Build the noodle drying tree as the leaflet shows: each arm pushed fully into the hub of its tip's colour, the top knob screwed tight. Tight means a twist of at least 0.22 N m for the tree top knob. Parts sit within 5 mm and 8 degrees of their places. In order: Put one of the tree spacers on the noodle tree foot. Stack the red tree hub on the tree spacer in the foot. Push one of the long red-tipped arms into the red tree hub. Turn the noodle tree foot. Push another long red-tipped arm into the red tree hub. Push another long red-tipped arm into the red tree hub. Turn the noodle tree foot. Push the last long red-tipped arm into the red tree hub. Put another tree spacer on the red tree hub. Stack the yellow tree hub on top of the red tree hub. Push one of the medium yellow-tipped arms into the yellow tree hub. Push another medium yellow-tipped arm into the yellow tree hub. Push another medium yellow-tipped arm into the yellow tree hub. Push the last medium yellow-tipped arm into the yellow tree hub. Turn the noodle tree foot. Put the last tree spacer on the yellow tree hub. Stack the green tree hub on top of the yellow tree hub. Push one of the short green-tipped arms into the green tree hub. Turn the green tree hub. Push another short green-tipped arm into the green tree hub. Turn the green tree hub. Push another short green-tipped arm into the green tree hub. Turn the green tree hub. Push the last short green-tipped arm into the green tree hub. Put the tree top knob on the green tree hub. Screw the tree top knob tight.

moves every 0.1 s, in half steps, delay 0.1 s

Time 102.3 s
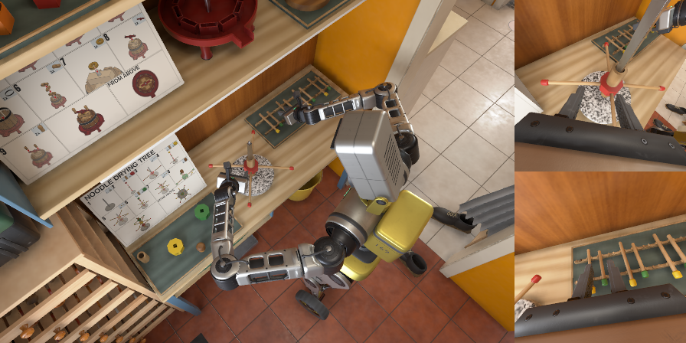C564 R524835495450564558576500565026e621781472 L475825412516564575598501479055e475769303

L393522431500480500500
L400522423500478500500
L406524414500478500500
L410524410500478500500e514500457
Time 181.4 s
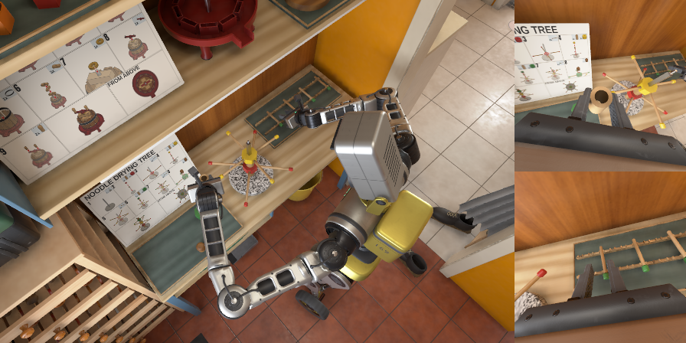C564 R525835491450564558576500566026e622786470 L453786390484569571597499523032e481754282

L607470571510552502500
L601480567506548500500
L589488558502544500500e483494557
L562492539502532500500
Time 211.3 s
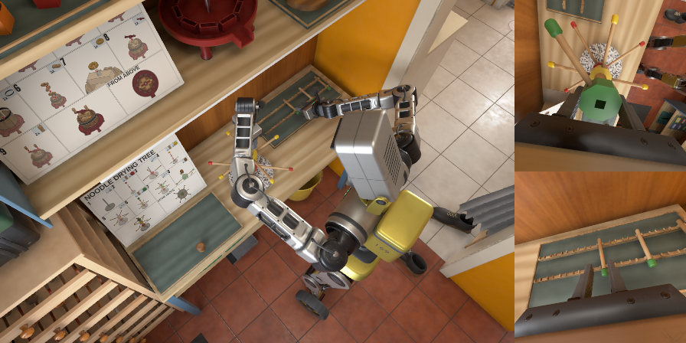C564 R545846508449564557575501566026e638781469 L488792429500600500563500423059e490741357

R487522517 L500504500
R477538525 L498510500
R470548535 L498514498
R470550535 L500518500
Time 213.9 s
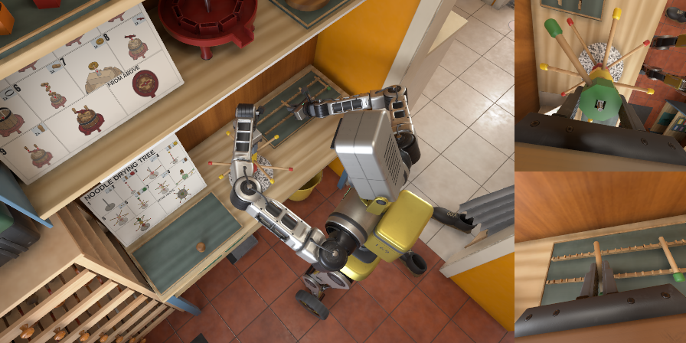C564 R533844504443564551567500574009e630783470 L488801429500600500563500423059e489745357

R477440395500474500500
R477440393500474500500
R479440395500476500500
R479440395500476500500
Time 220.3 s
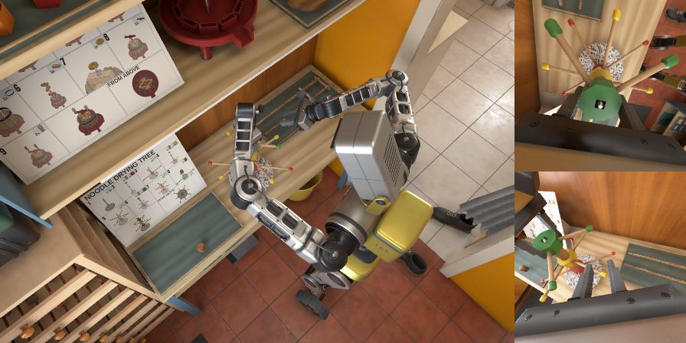C564 R525793458428565525533501594026e630767473 L488798429500600500563500423059e489743357

R563548603502522500500 L500468500500486500500
R563554603500522500500 L500476500500474500500
R561558601500522500500 L500488500500460500500
R559562597500522500500 L500496500500448500500
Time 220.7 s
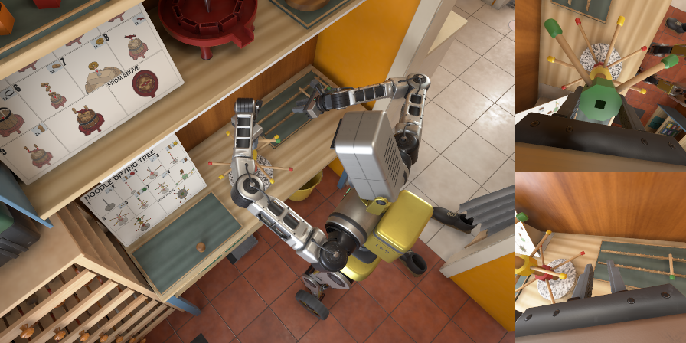C564 R537803478432564536547500588026e643767470 L488793429500600500574500433059e490741357

R559564597500522500500 L500498500500440500500
R558568595500522500500 L500498500500438500500
R558572591500522500500 L500500500500438500500
R554576588500520500500 L500502500500438500500
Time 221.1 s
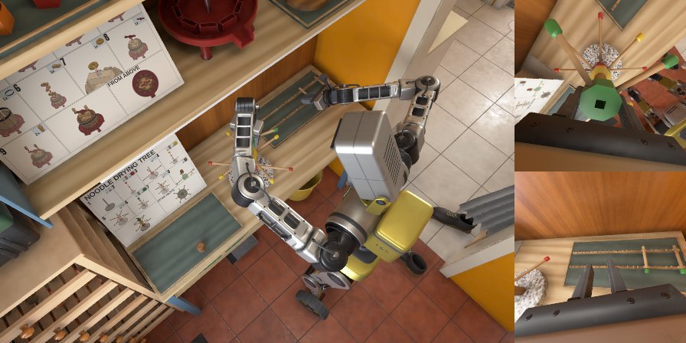C564 R549818499439564546561501579026e652766466 L488792429500600500596500472059e491740357

R552582586500518500500 L500500500500438498500
R550582580502518500500 L500498500500438498500
R545580572502516500500 L500498500500438500500
R537568558500514500500 L500500500500440502500
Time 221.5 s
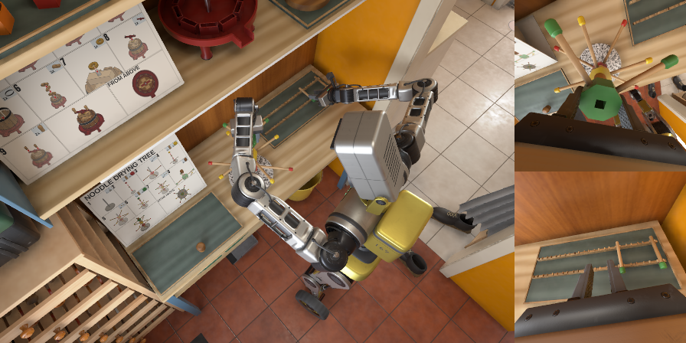C564 R560836518446564555571500570026e652769466 L488792429500600500598500519059e491739357

R524546539500510500500 L500500500500442500500
R513526523500506500500 L500500500500446500500
R509512512 L500500500500460500500
R504506506 L500500500500474500500e504490500
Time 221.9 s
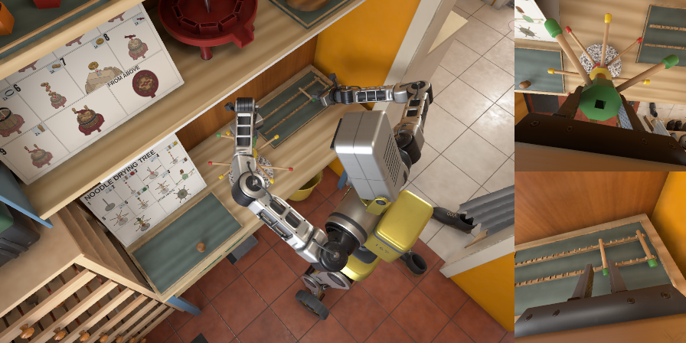C564 R565845526449564558575501566026e649773466 L488792429500600500582500557059e491738357

hold
hold
hold
L500500500500500500500
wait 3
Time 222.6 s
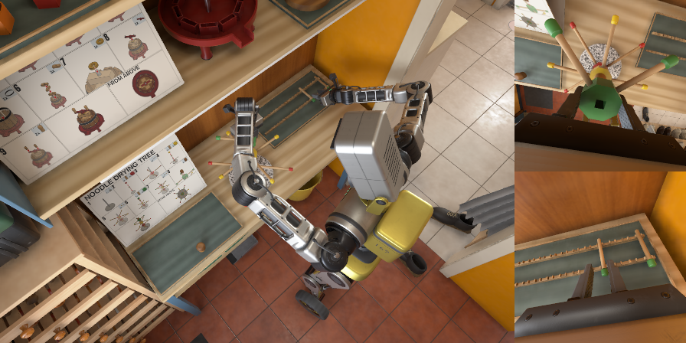C564 R565845526449564558575500566026e649774466 L488792429500600500577500563059e492737357

hold
hold
R500498500
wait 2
R494510508 L500502500
R487522517 L500504500
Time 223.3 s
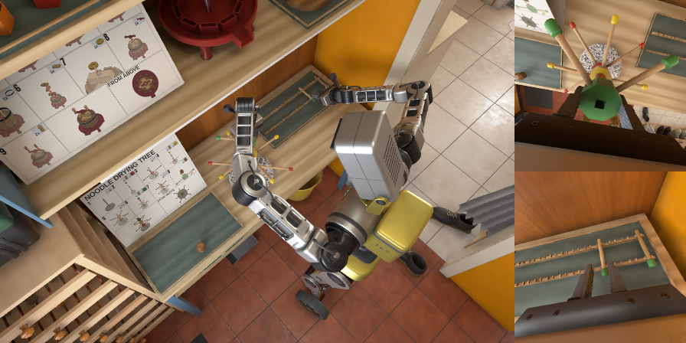C564 R565845526449564558575500566026e649774466 L488792429500600500577500563059e492737357

R477538527 L500510500
R470550535e447532512 L500514500
R470550537 L500516500
R474544533 L500518500
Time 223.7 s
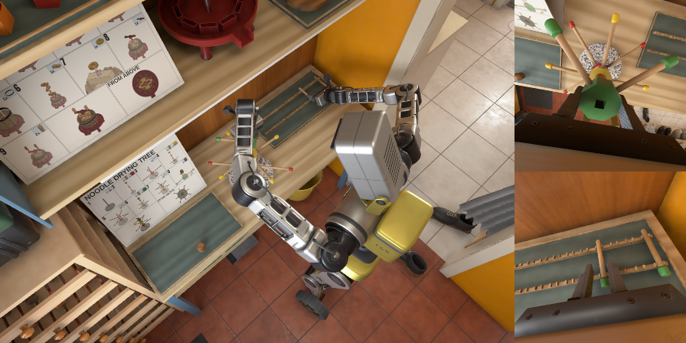C564 R560854533449564557575501566026e641779468 L488795429500600500577500563059e492737357

R481534523 L500522500
R487520513 L500524500
R494508506 L500518500
L500512500
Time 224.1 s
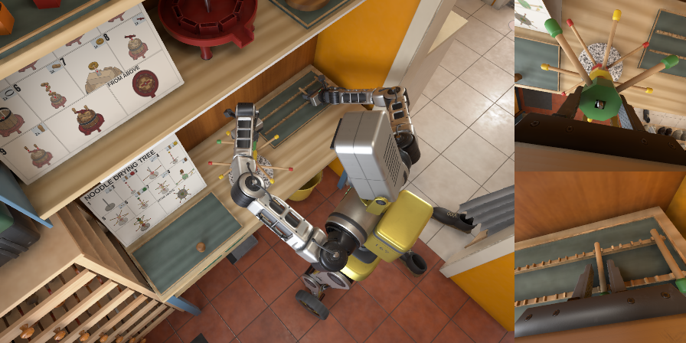C564 R556861537449564558575501566026e631785469 L488800429500600500577500563059e491740357

hold
hold
R502500500500500500474
hold
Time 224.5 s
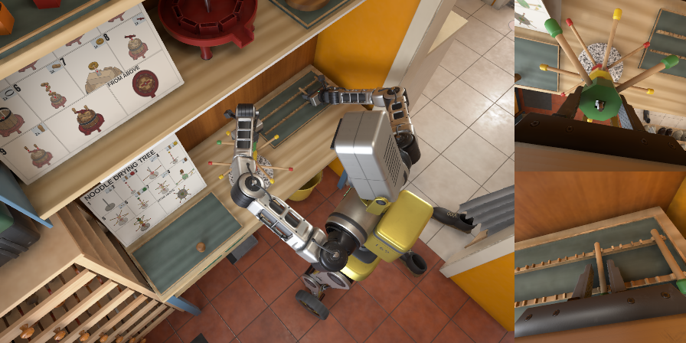C564 R556861537449564558575500566026e631785469 L488800429500600500577500563059e491740357

hold
hold
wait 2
R498490500
R498476496
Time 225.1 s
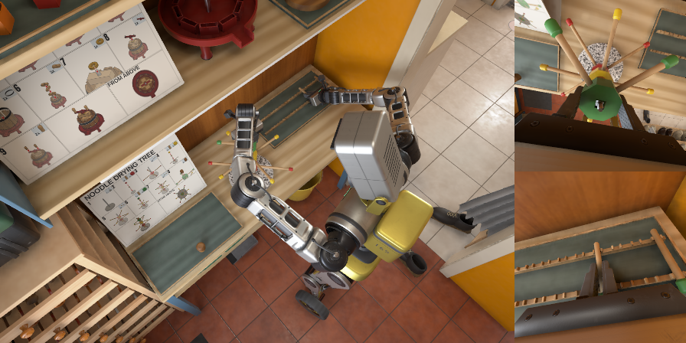C564 R556861537449564558575501566009e631785469 L488800429500600500577500563059e491740357

R493460480500496500500
R486448461500492500500
R475444435500488500500
R468444413500484500500
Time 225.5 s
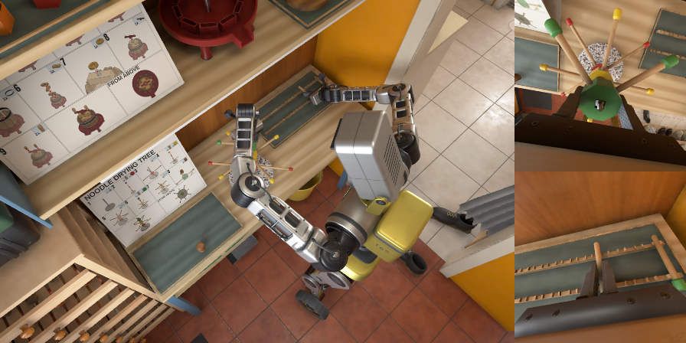C564 R555852533448564556574500568009e636779470 L488801429500600500577500563059e491740357

R463444400500480500500
R461446394500478500500
R459446390500478500500
R459446390500478500500
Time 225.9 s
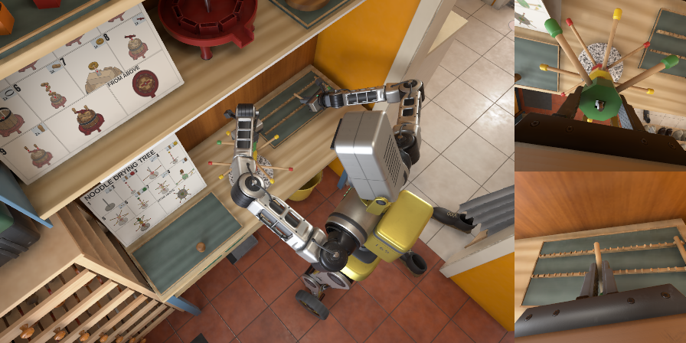C564 R546839509440564548562500579009e644773469 L488801429500600500577500563059e491740357

R461446390498476500500
R461446390498476500500
R461448390500478500500
R459448390500478500500
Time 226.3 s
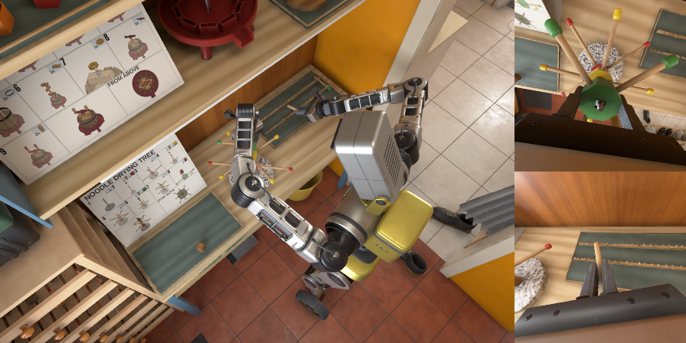C564 R539828487433564538549500587009e645771469 L488801429500600500577500563059e491740357

R459446390500478500500
R461446390500478500500
R463448390498478500500
R461448390498478500500e439496517
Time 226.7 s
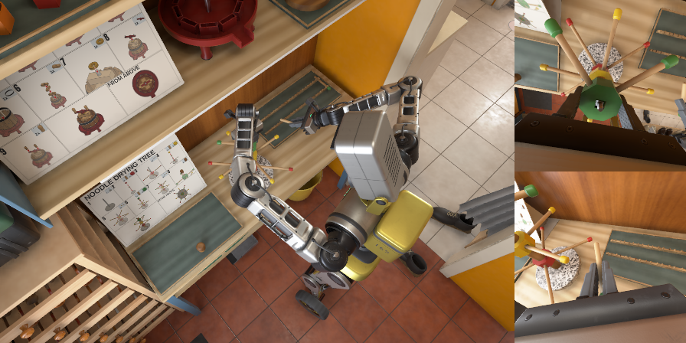C564 R530815460428564525533500595009e635772472 L488801429500600500577500563059e491740357

R461446390500478500500
R461448394500478500500
R460454406500482500500
R456462424500484500500
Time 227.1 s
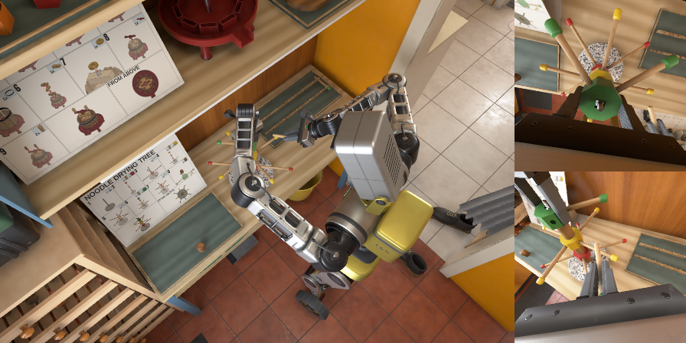C564 R523805439425564514519500598009e622771474 L488801429500600500577500563059e491740357

R454474450500488500500
R455486474
R466494492500498502500
R478498499
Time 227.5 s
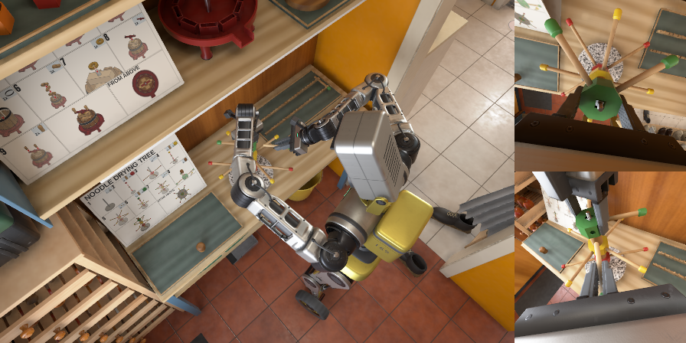C564 R513799427424565508510500599009e606770473 L488801429500600500577500563059e491740357

R488500501
R494500502
hold
hold
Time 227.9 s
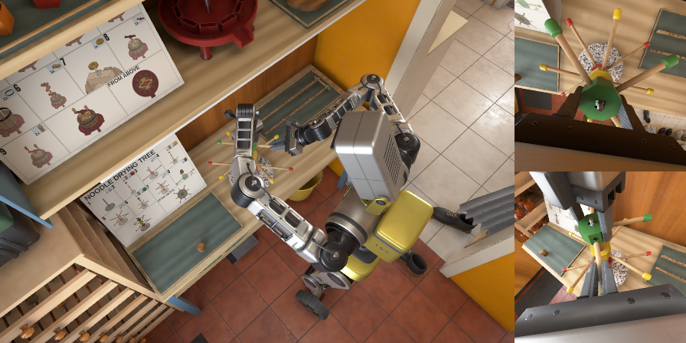C564 R510799427424564508510500600009e603770473 L488801429500600500577500563059e491740357

R500500500
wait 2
R498500500
R494500500
R490500500
R488500501
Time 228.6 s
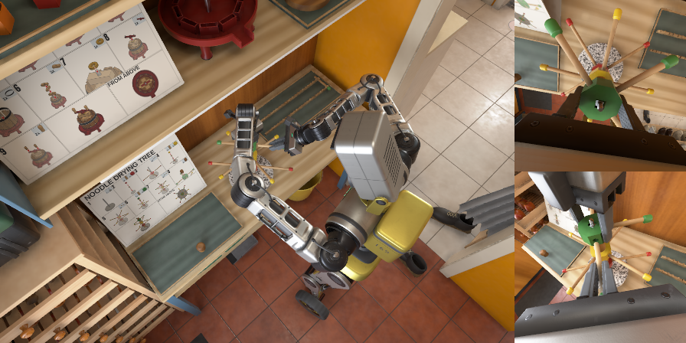C564 R509799427423564508510500600009e603770473 L488801429500600500577500563059e491740357

R488500501
R488500501
R490500502
R488500503
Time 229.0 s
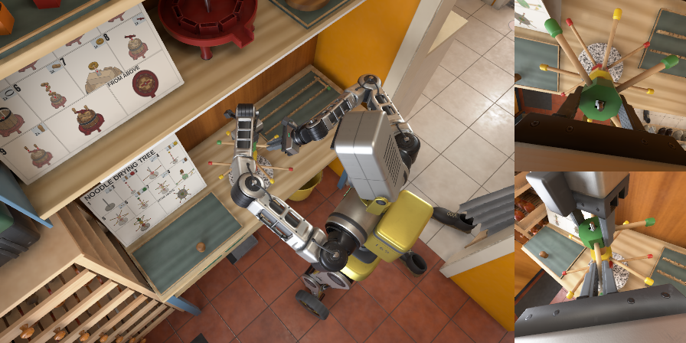C564 R506799427424564508510500599009e601770472 L488801429500600500577500563059e491740357

R488500501
R488500501
R490500500
R490500500
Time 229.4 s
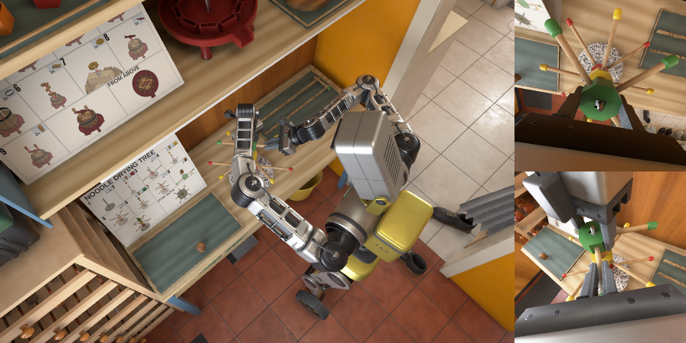C564 R504799427424564508510500600009e599770472 L488801429500600500577500563059e491740357

R488498501
hold
R492500502
hold
